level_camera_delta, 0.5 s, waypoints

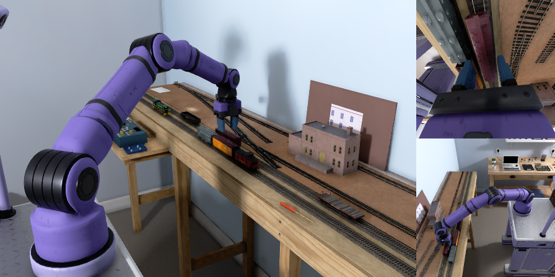R 59 518 1541, -1 100 0, 88 1 47, 44. Camera 590, -1 34 94, 100 3 0

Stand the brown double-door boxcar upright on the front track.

R500530501500500500500
